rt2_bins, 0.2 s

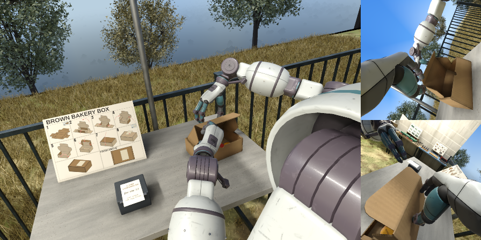R 780 -10 179, -7 13 -99, -6 99 13, 79, tips 21 9 154, 29 108 155, 6 108 154. L 609 115 209, 85 -11 -52, -29 73 -62, 20, tips 21 -38 153, 30 -78 154, 6 -78 154. Base. Camera -52 454 722, 82 -30 -49, -40 -91 -10

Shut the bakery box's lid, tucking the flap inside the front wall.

0 128 128 128 128 128 128 83 129 128 128 129 128 128 128 128 128 129 117 137 111 139 147 212 128 128 128 128 128 128 128 128 128 128 128 128
